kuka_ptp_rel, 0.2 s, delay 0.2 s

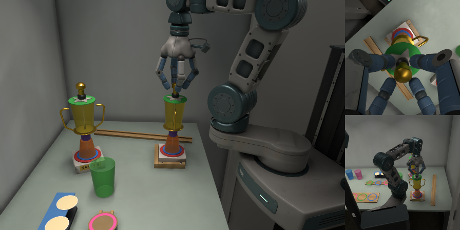R joints 36 19 -26 121 0 85 -49, 311 -269 297, 0 0 -100, 99 -12 0, 39, tips 0 -29 157, 29 0 158, 0 29 158, -29 0 157. Torso joints 587. Base. Camera 578 499 553, -29 -86 -41, -95 30 5

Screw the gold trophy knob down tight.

PTP_REL {A1 3.75, A2 -7.03, A3 -0.34, A4 0.27, A5 0.45, A6 0.05, A7 -19.71}
